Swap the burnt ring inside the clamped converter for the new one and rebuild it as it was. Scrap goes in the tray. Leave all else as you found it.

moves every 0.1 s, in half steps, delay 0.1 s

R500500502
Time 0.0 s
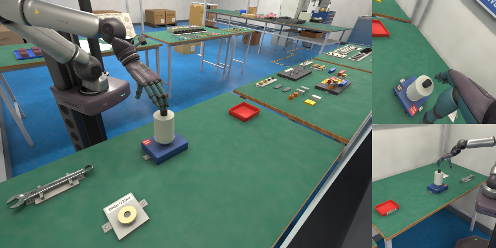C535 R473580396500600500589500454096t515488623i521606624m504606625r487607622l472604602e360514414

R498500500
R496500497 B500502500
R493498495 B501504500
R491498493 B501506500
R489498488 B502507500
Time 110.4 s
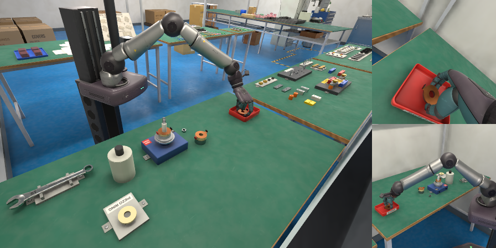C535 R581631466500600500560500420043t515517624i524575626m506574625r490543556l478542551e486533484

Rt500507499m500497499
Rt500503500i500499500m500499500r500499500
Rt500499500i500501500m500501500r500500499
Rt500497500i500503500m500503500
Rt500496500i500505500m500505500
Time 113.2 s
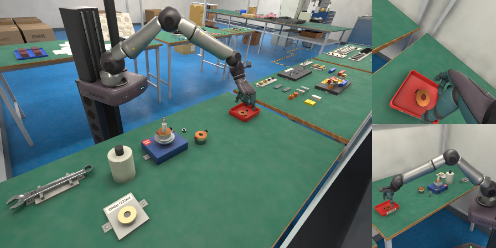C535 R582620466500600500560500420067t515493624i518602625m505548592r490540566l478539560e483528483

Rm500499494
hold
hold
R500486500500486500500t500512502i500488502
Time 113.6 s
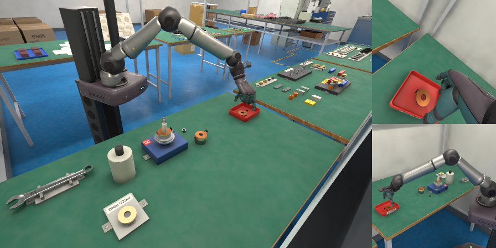C535 R582620466500600500560500420072t515487623i515606624m506543576r490540566l478539560e483528483

R502478502500472500500t500517502i500483502
R504476503500462498500t500515501i500485501
R504482503500460498500t500510500i500489500
R505488505500452500500t500510500i500489500
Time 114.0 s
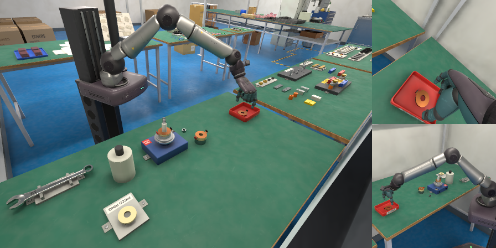C535 R582617467500600500570500428049t515503625i515590626m506543575r490540566l478539560e481526481

R507492505500444500500t500512500i500489500
R509496507502438500500t500511500i500489500
R509498507502436500500t500509500i500488500
R509500507502434500500t500509500i500488500
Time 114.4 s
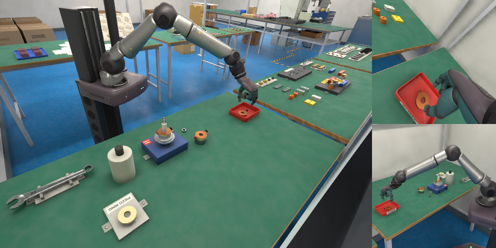C535 R584616468499600500588500453030t515515625i515577626m506543575r490540566l478539560e479524473

R511502508500434498500t500509500i500489500
R511502508500434498500t500511500i500494500
R511504508500434498500t500503499i500495499m500500499l501500499e501562403
R511504506500436498500t501508498i501490498m500500498r500500499l501501498e505574408
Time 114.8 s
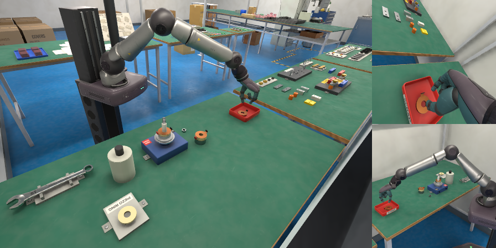C535 R586617470499600500600501490013t515526625i516564626m506543575r490540566l478539560e478529458

R510504503502438498500t500502499i500497499m500501500r500500501l500501500
R508508503502446498500t501508498i501494498m500500499r500500499l500500499
R506512503502454498500t499500501i499505501m500500501r500500501l500500501
R504522503500458498500t500501500i500499500r500500499
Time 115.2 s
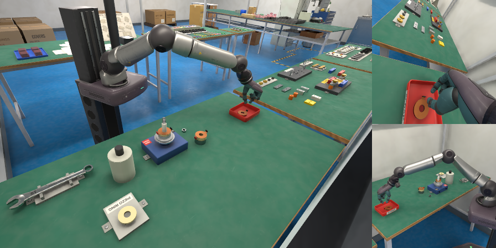C535 R588618471499600500597501523005t516531624i516558624m506543574r490540566l479539559e479541445

R502528502500460500500t500505498i500494498m500500498r500500498l500500498
R500528500500466500500t499499501i499503501m500501500r500500501l501500500
R498520500500476500500t499497501m500500501r500500501l500500501
hold
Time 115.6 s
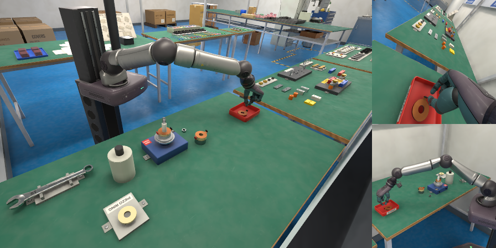C535 R589622471500600500589500546000t516535623i516555623m506543573r490540564l479539558e481552441

hold
R498500500500498500500i500501500
hold
hold
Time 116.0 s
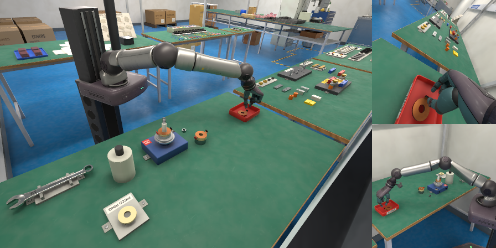C535 R589624471500600500585500553007t515531624i515562626m506543575r490540566l478539560e482554440

hold
R496508499
R496518499
R496524499
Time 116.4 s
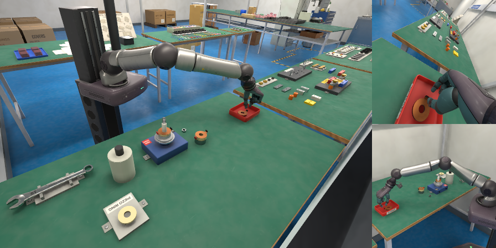C535 R589625471499600500584500554007t515531624i516562626m506543575r490540566l478539560e482555440

R498520500
R498516500
R498514500
hold
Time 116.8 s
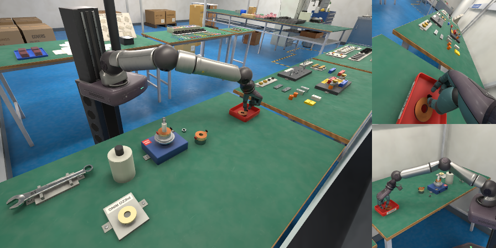C535 R589628471499600500584500553007t515531624i516562626m506543575r490540566l478539560e482556440

hold
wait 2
Rt500505500i500495500
hold
Ri501494500
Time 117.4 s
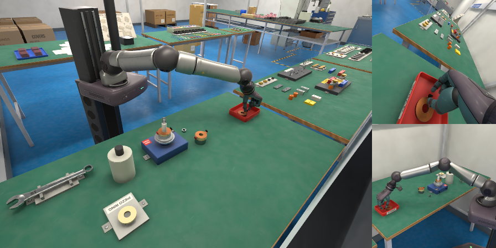C535 R589629471499600500584500553006t515532624i515561626m506543575r490540566l478539560e482557440

Rt501504500i501494500
Rt501504500i501494500
Rt500504500
R496492499t500504500i500497499
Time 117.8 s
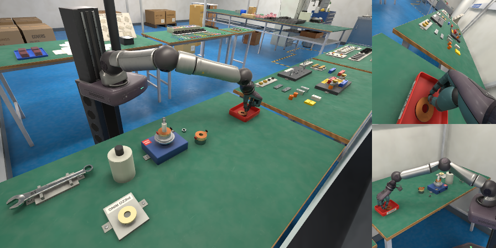C535 R589629471499600500584500553000t515537624i516554626m506543575r490540566l478539560e482557440

R496480499t500503499i501495498m500500499l501500499
R496468499t501507497i502491497m500500497r500500498l501500498
R498460500t501511495i502487495r500500497l501500497
R496452497t501511496m500500497
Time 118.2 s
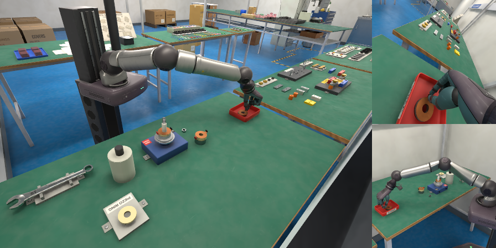C535 R589627471500600500585500553000t515538624i517552626m506543574r490540565l479539559e482556440

R495442495500502500500m500500497r500500497l501500497
R488438486500506500500i502490496m500500497r500500497
R476440470500510500500m500500497l500500498
R459452448500514500500m500500497r500500497l500500498e455460463
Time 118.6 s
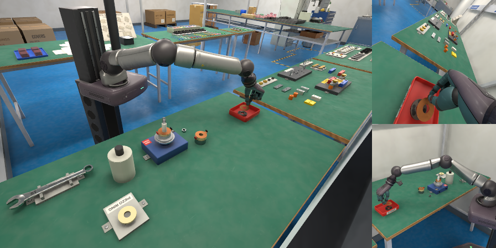C535 R588618471499600500585500553000t515538624i517551625m506543570r490540562l479539556e480551440

R440468423500516500500
R426486405500518500500t502511496m500500497r500501497l500501498
R418496396500520500500
R416500391500522500500m500500497l500501498
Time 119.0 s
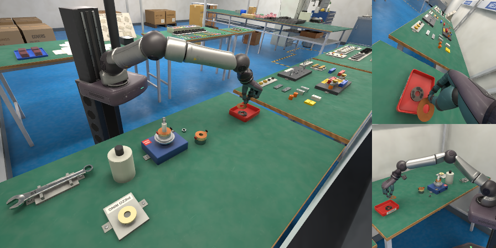C535 R580612459500600500589500545000t515539624i517551625m506544566r490540559l479540553e470543433

R414500389500522500500
R414500389500522500500m500501498r500501499l500501499
R414500389502520500500
R414500391500520500500e417484460
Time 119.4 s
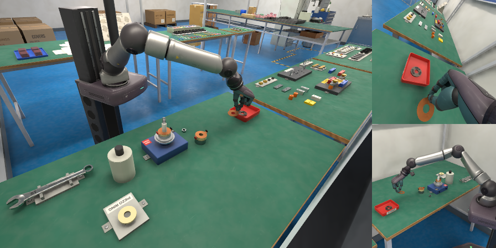C535 R566612441500600500595500533000t515539624i517551625m506544563r490541557l478541552e455536424

R414502391500520500500m500501500r499501499
R414500391500522502500
R416500391500522502500
R416500391500522500500
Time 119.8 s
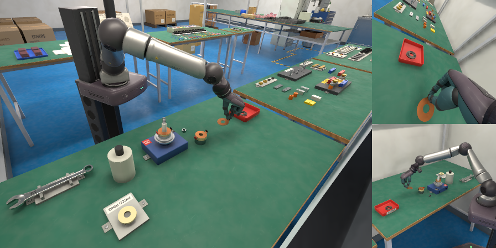C535 R551613422500600500598500521000t515539624i517551625m506545563r490542556l478541551e441533418

R416500391500520500500
R414500389500520500500
R414500389500522502500e432506482
R416502391500522502500
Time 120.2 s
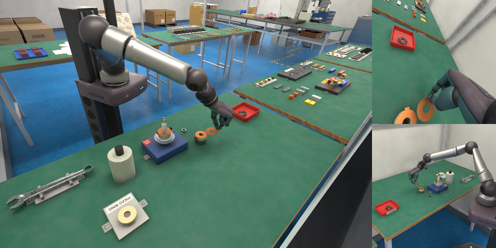C535 R537613403500600501600500508000t515539624i517551625m506545563r490542556l478542551e428532415

R416500391500522500500
R416500391500520500500
R414500391500520500500
R416502393500520500500t503511496
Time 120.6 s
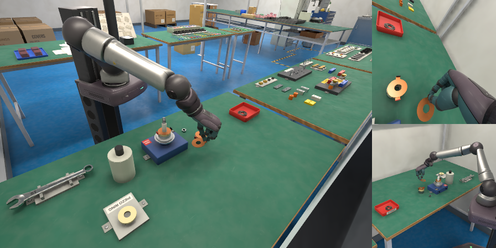C535 R523613384500600501600500495000t515539624i517551625m506545563r490542556l478542551e417533412

R416500391498522500500
R416500391498522500500e457522488
R416500391498522502500
R416502391500522502500
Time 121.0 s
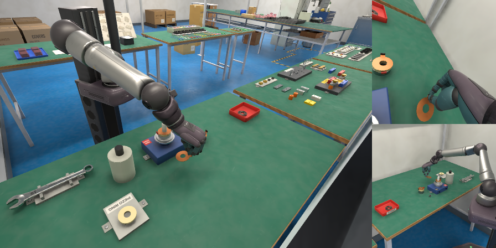C535 R508613365500600500599500483000t516539624i517551625m506545563r490542556l478542551e408536411

R416500391500522500500
R416500393500520500500
R414500393500520500500
R416500393498522500500
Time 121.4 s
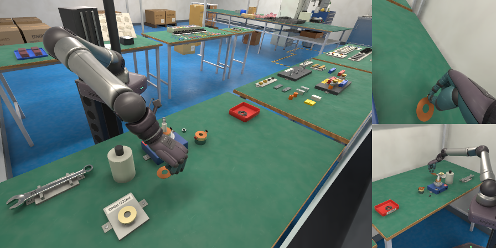C535 R494614346500600501596500470000t516539624i517551625m506545563r490542556l478542551e403540409

R416500393498522500500e492540483
R421500400498520500500e497546481
R428504409500518500500
R443514429500516502500
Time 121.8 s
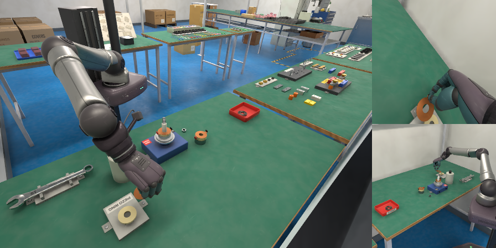C535 R480614327500600501591500459000t516539624i517551625m506545563r490542556l478542551e402547406

R462530452500512502500
R479536475498508502500
R491532489498504500500
R496520497
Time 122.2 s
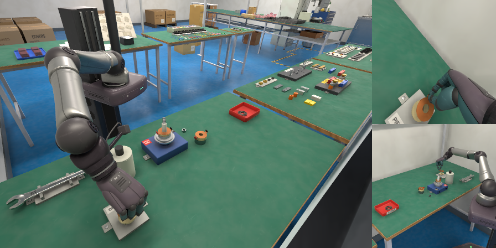C535 R472619317500600501588501452000t516539624i517551625m506545563r490542556l478542551e403554404

hold
hold
hold
hold
hold
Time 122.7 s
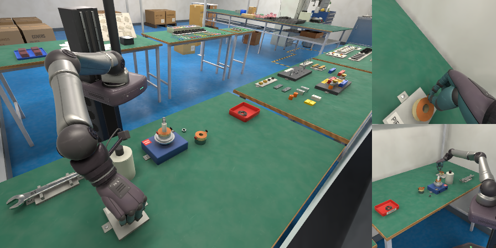C535 R471621317500600500587500451000t516539624i517551625m506545563r490542556l478542551e403555403

R501498504
R501498506
hold
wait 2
R503504505503500510500
